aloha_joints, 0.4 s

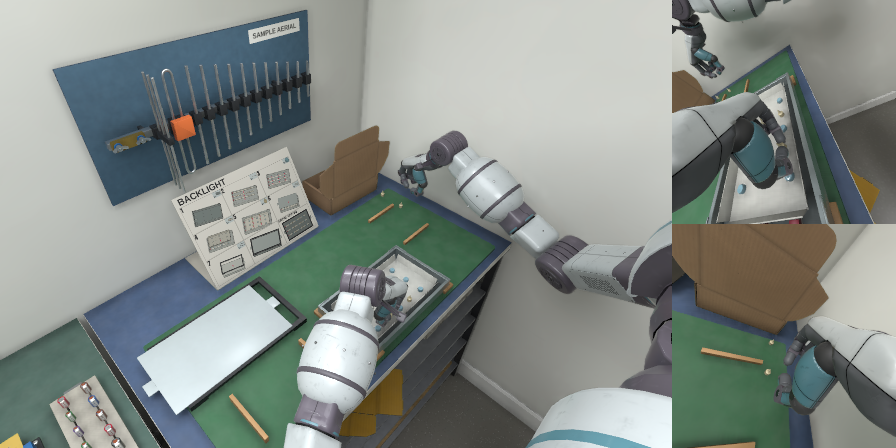R joints 40 34 0 82 23 -76 14, 772 -555 950, 0 0 -100, 94 -34 0, 7, tips 24 39 133, 27 78 135, 9 54 92. L joints 49 23 -60 107 55 -69 -16, 520 -133 883, 0 -1 -100, -17 99 -1, 0, tips 24 -44 132, 27 -72 135, 9 -55 79. Torso joints 550. Base. Camera 162 448 1783, 52 -54 -65, -71 -70 1
[0.859, 0.394, -1.043, 1.859, 0.966, -1.199, -0.283, 0.00, 0.024, -0.044, 0.132, 0.027, -0.072, 0.135, 0.009, -0.055, 0.079, 0.691, 0.601, 0.004, 1.439, 0.406, -1.333, 0.249, 0.05, 0.024, 0.039, 0.133, 0.027, 0.078, 0.135, 0.009, 0.054, 0.092, 0.550, 0.000, 0.000, 0.000]

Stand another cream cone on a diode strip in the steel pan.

[0.856, 0.394, -1.043, 1.846, 0.971, -1.191, -0.295, 0.00, 0.025, -0.051, 0.129, 0.028, -0.066, 0.132, 0.009, -0.055, 0.080, 0.691, 0.600, 0.003, 1.439, 0.405, -1.333, 0.248, 0.06, 0.025, 0.039, 0.133, 0.027, 0.078, 0.135, 0.009, 0.054, 0.092, 0.550, 0.000, 0.000, 0.000]
